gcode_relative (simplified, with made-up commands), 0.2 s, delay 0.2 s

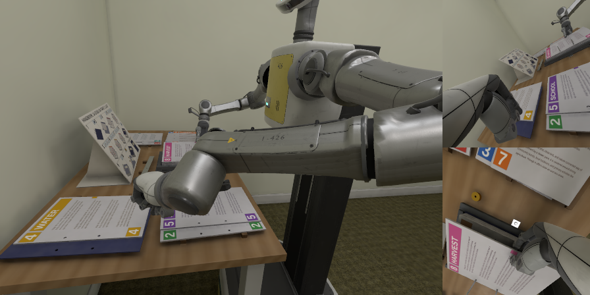R 394 -370 828, 13 94 -31, -1 -31 -95, 3, tips 18 49 132, 25 68 135, 6 67 134, -12 47 60. L 500 335 872, 23 -30 -93, -57 73 -37, 0, tips 22 -47 87, 19 -51 134, 6 -47 80, -11 -43 72. Base. Camera 402 785 1180, -11 -94 -31, -99 10 6

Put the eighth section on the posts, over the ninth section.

T1 G91 G1 X0.2 Y-1.0 Z-2.5 A-5.5 B0.6 C-0.2 S27.1
T1 M100 (thumb) -0.8 -4.6 1.4
T1 M100 (index) 0.0 -0.1 0.9
T1 M100 (middle) 1.0 2.6 1.1
T1 M100 (ring) 1.0 0.3 2.3
T2 G91 G1 X0.5 Y0.7 Z-0.1
